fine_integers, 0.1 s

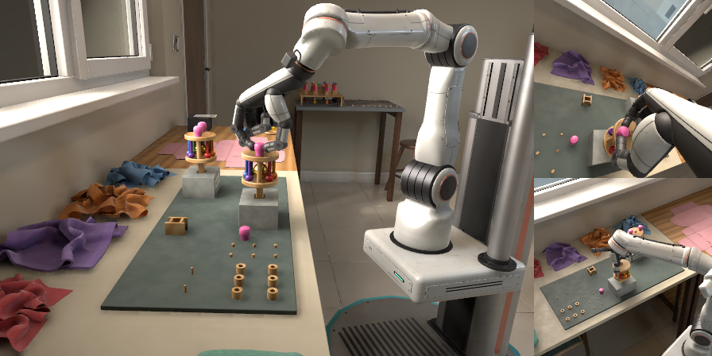R 547 56 189, 1 1 -100, 70 -72 0, 9, tips 25 44 155, 25 85 157, 9 63 89, -14 59 80, -31 60 72. Base. Camera 745 937 410, -23 -93 -30, -97 23 1
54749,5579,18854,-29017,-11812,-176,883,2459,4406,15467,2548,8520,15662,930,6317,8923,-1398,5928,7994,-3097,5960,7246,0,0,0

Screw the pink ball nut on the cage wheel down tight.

54738,5679,18891,-30560,-7279,73,0,2524,4900,15218,2633,7993,15435,931,6417,8939,-1498,6128,7894,-3046,5959,7241,23,2,1
